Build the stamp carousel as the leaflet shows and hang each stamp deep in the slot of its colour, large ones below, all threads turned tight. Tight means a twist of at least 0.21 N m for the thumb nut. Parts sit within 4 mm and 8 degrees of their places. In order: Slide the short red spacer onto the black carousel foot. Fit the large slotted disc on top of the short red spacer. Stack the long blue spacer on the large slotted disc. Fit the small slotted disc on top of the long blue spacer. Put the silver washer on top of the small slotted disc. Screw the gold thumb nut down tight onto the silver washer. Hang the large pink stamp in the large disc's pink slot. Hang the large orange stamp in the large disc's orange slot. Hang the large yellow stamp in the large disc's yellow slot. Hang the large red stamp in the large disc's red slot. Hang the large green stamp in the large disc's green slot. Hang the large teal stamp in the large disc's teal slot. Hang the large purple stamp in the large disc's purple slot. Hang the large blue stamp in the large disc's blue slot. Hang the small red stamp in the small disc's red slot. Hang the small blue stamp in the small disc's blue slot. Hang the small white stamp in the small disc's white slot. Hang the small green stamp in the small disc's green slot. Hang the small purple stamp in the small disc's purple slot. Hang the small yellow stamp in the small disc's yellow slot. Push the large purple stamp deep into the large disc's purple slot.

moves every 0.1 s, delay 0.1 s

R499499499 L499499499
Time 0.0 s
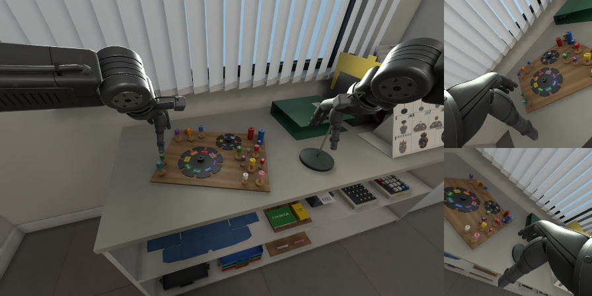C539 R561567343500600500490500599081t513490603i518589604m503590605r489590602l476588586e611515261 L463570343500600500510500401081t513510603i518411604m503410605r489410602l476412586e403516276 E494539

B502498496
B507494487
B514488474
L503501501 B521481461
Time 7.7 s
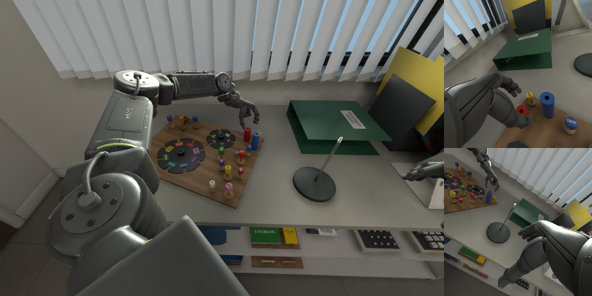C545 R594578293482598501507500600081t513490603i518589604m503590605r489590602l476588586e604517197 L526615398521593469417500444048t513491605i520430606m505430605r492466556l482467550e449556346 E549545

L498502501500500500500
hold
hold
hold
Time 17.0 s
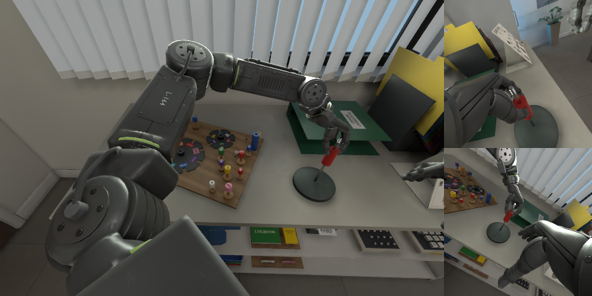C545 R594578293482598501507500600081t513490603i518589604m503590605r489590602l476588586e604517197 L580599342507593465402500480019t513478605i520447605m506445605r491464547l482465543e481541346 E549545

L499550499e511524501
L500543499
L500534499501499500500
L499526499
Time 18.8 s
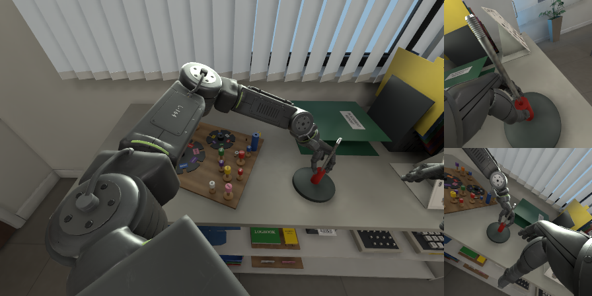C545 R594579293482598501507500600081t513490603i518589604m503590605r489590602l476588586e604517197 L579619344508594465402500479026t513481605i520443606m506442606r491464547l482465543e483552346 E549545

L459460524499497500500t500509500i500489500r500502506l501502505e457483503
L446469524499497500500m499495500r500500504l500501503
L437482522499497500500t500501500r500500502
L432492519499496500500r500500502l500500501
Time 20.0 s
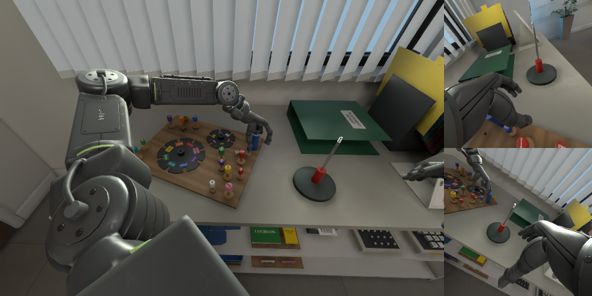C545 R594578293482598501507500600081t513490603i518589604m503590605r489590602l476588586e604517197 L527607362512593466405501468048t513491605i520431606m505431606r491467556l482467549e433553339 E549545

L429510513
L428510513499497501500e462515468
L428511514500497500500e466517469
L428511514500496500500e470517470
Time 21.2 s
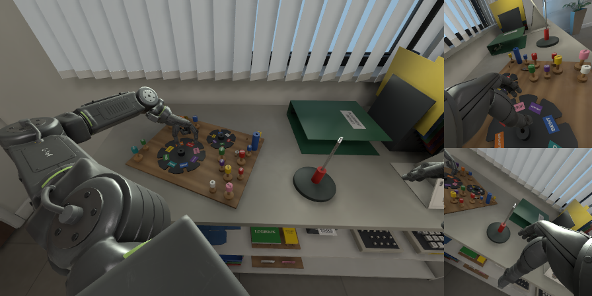C545 R594578293482598501507500600081t513490603i518589604m503590605r489590602l476588586e605518197 L464620375517593466410500457048t513491605i520431606m505431606r491467556l482467549e406566315 E549545

L485514502
L492510501
hold
hold
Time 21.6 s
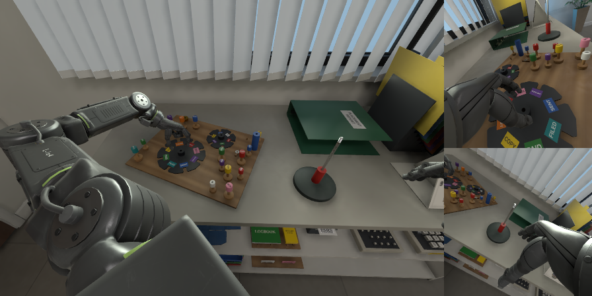C545 R594578293482598501507500600081t513490603i518589604m503590605r489590602l476588586e605518197 L458625376517593466411500455048t513491605i520431606m505431606r491467556l482467549e406566315 E549545

hold
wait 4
L501499498
hold
hold
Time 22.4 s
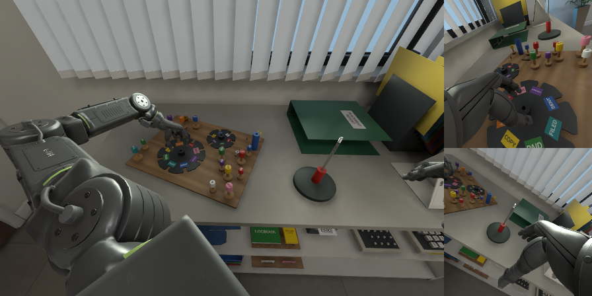C545 R594578293482598501507500600081t513490603i518589604m503590605r489590602l476588586e605517197 L458625377516593466411499455048t513491605i520431606m505431606r491467556l482467549e406566315 E549545

hold
L500506499t500498500i500502500m500503500
L500513499t500496500i500504500m500505500
L500518499m500505500
L500517499t500496500i500505500m500506500
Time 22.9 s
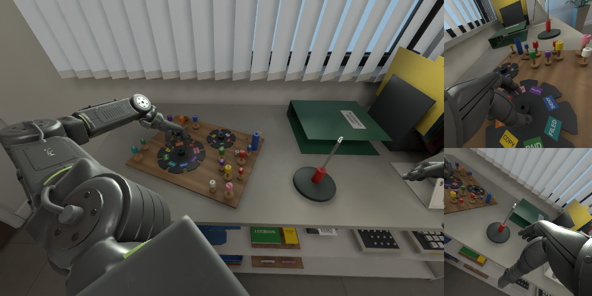C545 R594578293482598501507500600081t513490603i518589604m503590605r489590602l476588586e605517197 L458627377516593466410499455044t513489605i520432606m505433606r491467556l482467549e407566316 E549545

L500513499t500496500i500506500m500506500
L500508499t500496500i500506500m500506500
Lt499495500i500506500m500506500
Lt499495500i500507500m500506500
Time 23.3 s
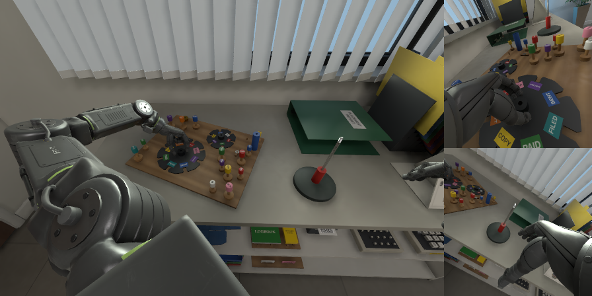C545 R594578293482598501507500600081t513490603i518589604m503590605r489590602l476588586e605517197 L458632377516593466410499455033t513485605i520439606m505440606r491467556l482467549e408567317 E549545

Lt500495500i500507500m500506500
Lt500494499i500507499m500500499
Lt500499499i500507499
Lt500495499i499503499m500504499
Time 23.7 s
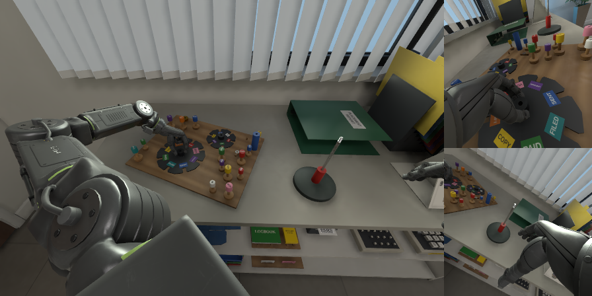C545 R594578293482598501507500600081t513490603i518589604m503590605r489590602l476588586e605517197 L458632377516593466411500455022t513480605i520447606m505444606r491467556l482467549e408567317 E549545

Lt501486497i499507498m500509498r500499498l500500499
Lt501484496m500509498r500500497l500500498
L501496499t502481495i499508497m500509497
L504481498500502500500i498508497r500500498l501500498
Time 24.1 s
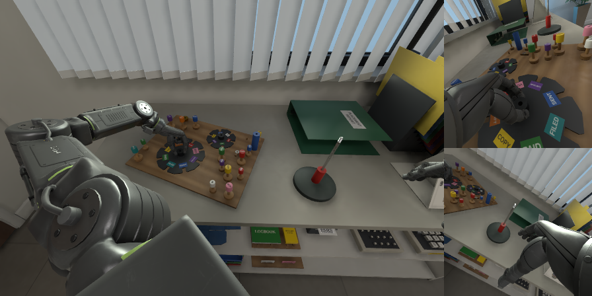C545 R594578293482598501507500600081t513490603i518589604m503590605r489590602l476588586e605517197 L458632377516593466411499455020t513479605i521448605m506446605r491466554l482467548e408567317 E549545

L510464496500503499500m499509496r500500498l501500498
L523451492500505499500r500500498
L535446489500505500500t502479493i499509497m499510495r500500498l500500498
L547447486500505500500t502477492i499510496m500511495r500500498
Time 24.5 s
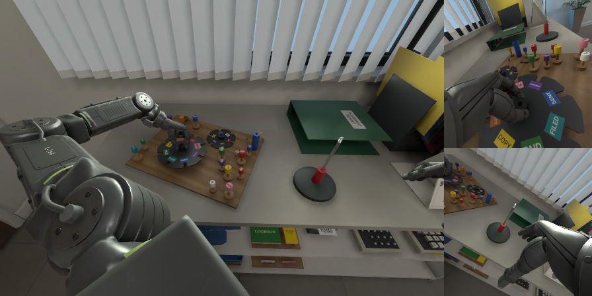C545 R594578293482598501507501600081t513490603i518589604m503590605r489590602l476588586e605517197 L462623375516593466409500458019t513479605i520448605m505446605r492467551l483467546e407566316 E549545

L553451484500505500500t502475491i498511496m500512495r500500498l500500498
L558454483500505500500r500499498l500499498
L559457482500506500500
L561458481500506499500m499513494r500499499
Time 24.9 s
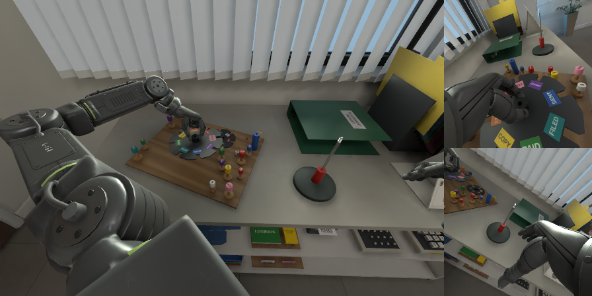C545 R594578293482598501507501600081t513490603i518589604m503590605r489590602l476588586e605517197 L478608371513593465407499463019t512478604i520448605m506446605r492466549l482466544e408563318 E549545

L562460481500506499500
L563461480500505499500
L564463480500505499500r500499499l500499499
L565465480500505499500
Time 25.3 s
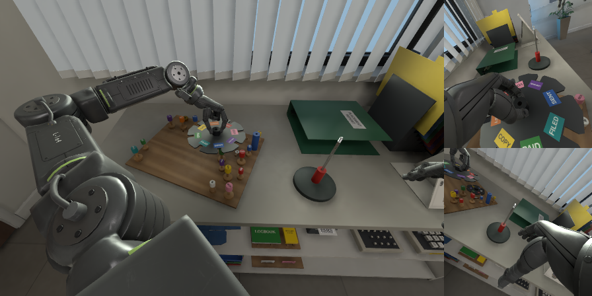C545 R594578293482598501507501600081t513490603i518589604m503590605r489590602l476588586e604517197 L497596366511593464405500469019t512478604i520448605m505446605r492466548l482466543e414559325 E549545

L565467480500506499500
L566469479500506500500
L567470479500505499500e546477528
L568472479500505499500e549474526
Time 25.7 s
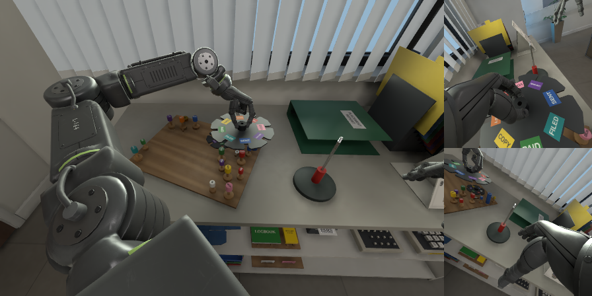C545 R594578293482598501507501600081t513490603i518589604m503590605r489590602l476588586e604517197 L517586360509593464403499475019t512478604i520448605m505446605r492465547l482465542e424554334 E549545

L568474479500505499500
L568476479500505500500
L569479479500505500500
L570481479500505499500
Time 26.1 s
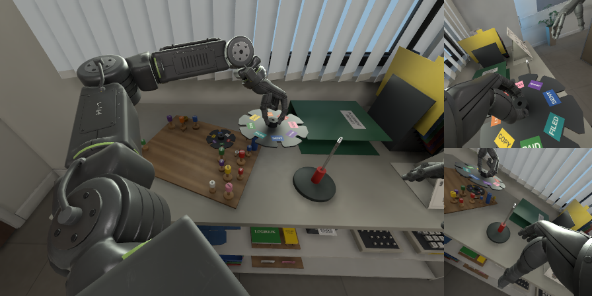C545 R594578293482598501507501600081t513490603i518589604m503590605r489590602l476588586e604517197 L538579354507593463402499481019t512478604i520448605m505446605r492465547l482465542e440546342 E549545

L571484478500505499500e566479510
L571486478501505499500e569482506
L570490478501505499500e568483501
L564494480501505499500
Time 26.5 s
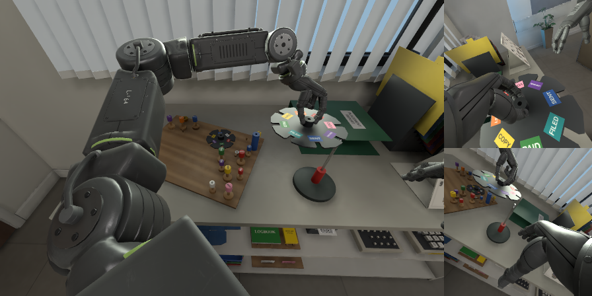C545 R594578293482598501507501600081t513490603i518589604m503590605r489590602l476588586e604517197 L560574348504593462401499486019t512478604i520448605m505446605r492465547l482465542e459540346 E549545

L555499483
L541505487500503499500
L528510491
L516510495
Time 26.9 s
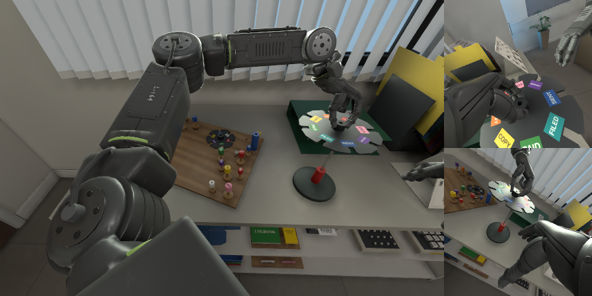C545 R594578293482598501507500600081t513490603i518589604m503590605r489590602l476588586e604517197 L576574343503593462400499491019t512478604i520448605m505446605r492465547l482465542e477537345 E549545

L508508498
hold
L501502499t503477492m499514493r499499499
hold
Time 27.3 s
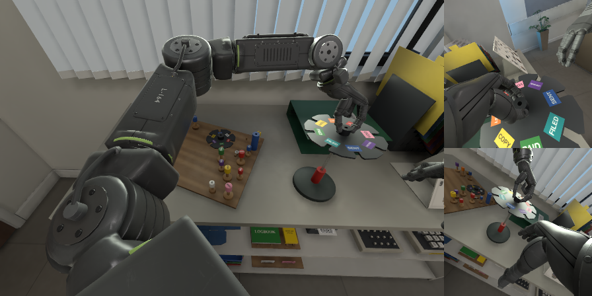C545 R594578293482598501507500600081t513490603i518589604m503590605r489590602l476588586e604517196 L580576343503592462400500491019t512478604i520448605m505446605r492465547l482465542e481538345 E549545

hold
L499499499
hold
hold
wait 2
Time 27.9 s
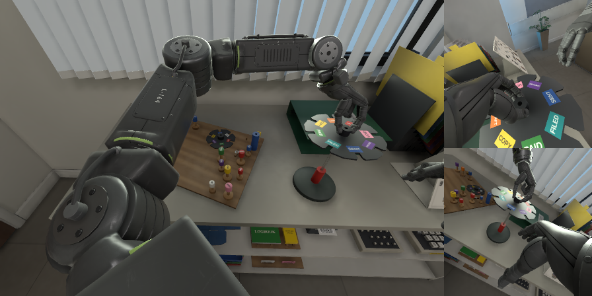C545 R594578293482598501507500600081t513490603i518589604m503590605r489590602l476588586e604517196 L580577343503593462400500491018t513478604i520448605m504447605r491464547l482465542e481539345 E549545

L498499499
hold
Lt501476492i499510497
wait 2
L499499498502502500500
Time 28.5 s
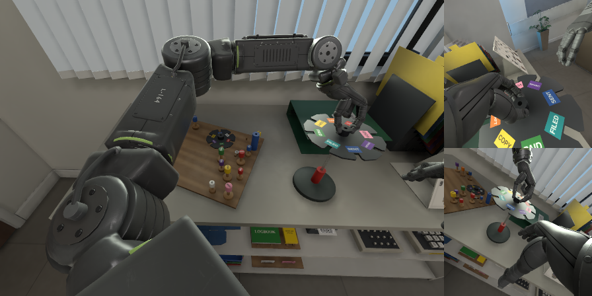C545 R594578293482598501507500600081t513490603i518589604m503590605r489590602l476588586e604517196 L579577343503593462400500491018t513478604i520448605m504446605r491464547l482465542e481539345 E549545

L500499497504503499500
L500500497505504499500
L500502497
L500504498
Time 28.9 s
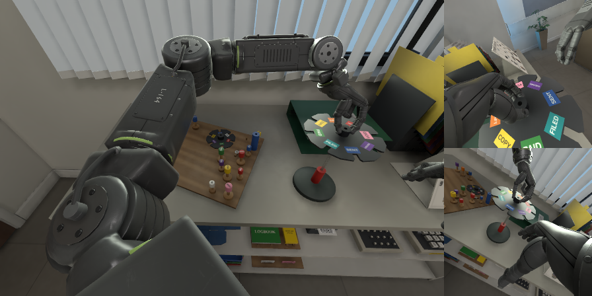C545 R594578293482598501507500600081t513490603i518589604m503590605r489590602l476588586e604517196 L579577342503594465400501494018t513478604i520448605m504446605r491464547l482465542e481538345 E549545

L500505498
L500506499
L499506499
L499507499
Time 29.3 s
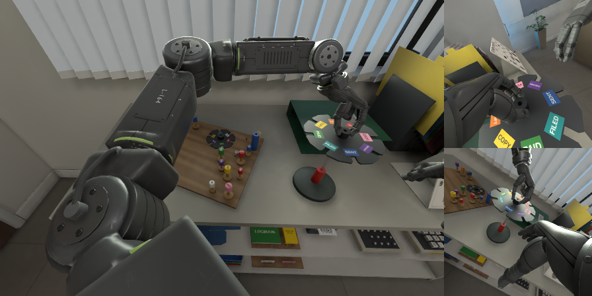C545 R594578293482598501507500600081t513490603i518589604m503590605r489590602l476588586e604517196 L580579342503594466400501495018t513478604i520448605m504446605r491464547l482465542e481539345 E549545

L499507499
L499507499
L499506499
L499506499
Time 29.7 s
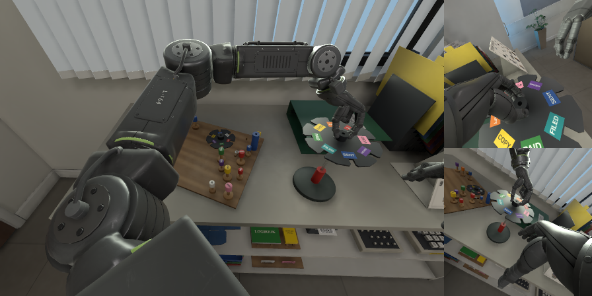C545 R594578293482598501507500600081t513490603i518589604m503590605r489590602l476588586e604517196 L580581342503594466400501495018t513478604i520448605m504446605r491464547l482465542e481540345 E549545

L499507499
L499506499t500477492
hold
L499499499
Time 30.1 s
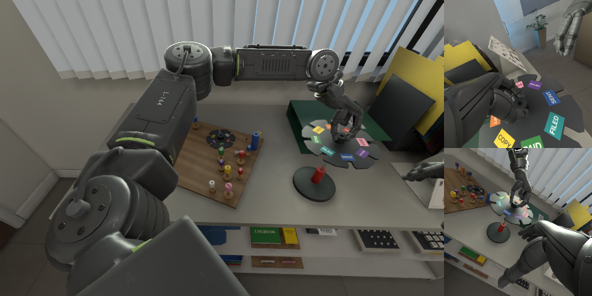C545 R594578293482598501507500600081t513490603i518589604m503590605r489590602l476588586e604517197 L580583342503594466400501495018t513478604i520448605m504446605r491464547l482465542e481541346 E549545

hold
hold
hold
hold
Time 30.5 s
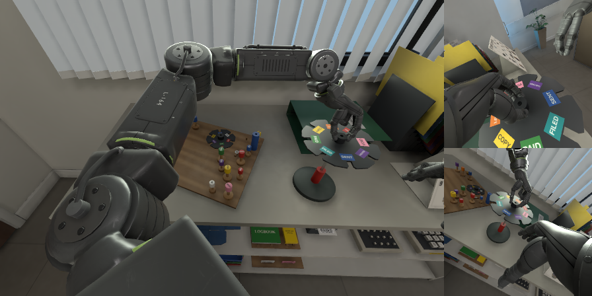C545 R594578293482598501507500600081t513490603i518589604m503590605r489590602l476588586e604517197 L580583342503594466400501495018t512478604i520448605m504446605r491464547l482465542e481541346 E549545

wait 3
L500499499
hold
L500500499
L500501499
L499502499
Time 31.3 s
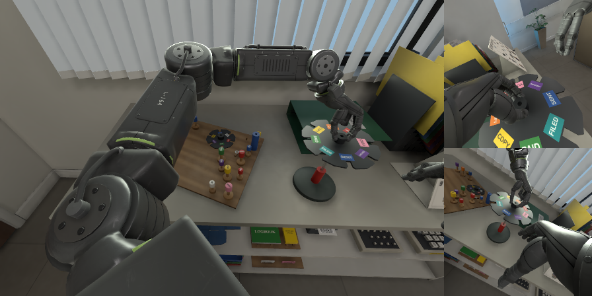C545 R594578293482598501507500600081t513490603i518589604m503590605r489590602l476588586e604517197 L580583342503594466400501495018t512478604i520448605m504446605r491464547l482465542e481541346 E549545

L499503499
L499504499
L499503499
hold
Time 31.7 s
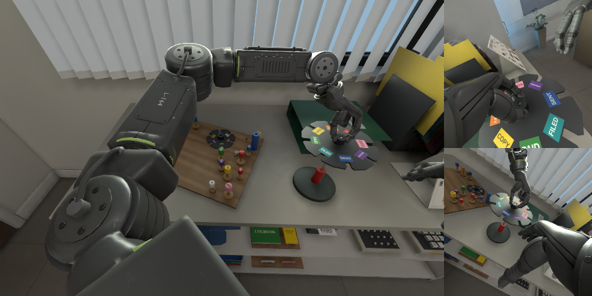C545 R594578293482598501507500600081t513490603i518589604m503590605r489590602l476588586e604517197 L580585342503594466400501495018t512478604i520448605m504446605r491464547l482465542e481542346 E549545

hold
hold
L499513499500499500500
L499527499
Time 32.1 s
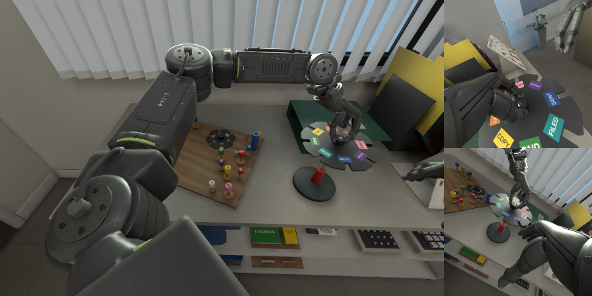C545 R594578293482598501507500600081t513490603i518589604m503590605r489590602l476588586e604517196 L580585342503594466400501495018t512478604i520448605m504446605r491464547l482465542e481542346 E549545

L499539499500498501500
L499543499500497501500
L499545499e506518501
L499544499499497500500t503477492i498510496m500515493e505516500
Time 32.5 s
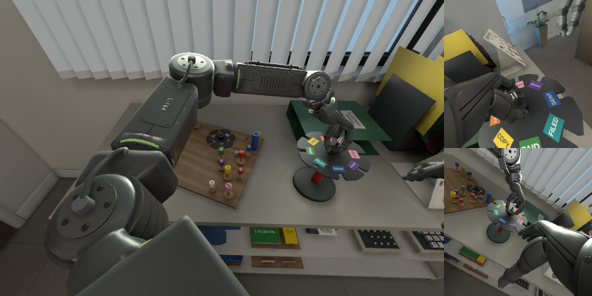C545 R594578293482598501507500600081t513490603i518589604m503590605r489590602l476588586e604517196 L580597342503594466400500493018t512478604i520448605m504446605r491464547l482465542e482547346 E549545

L499540499e505516500
L499535499500498500500
L499526499500498500500
L499520499
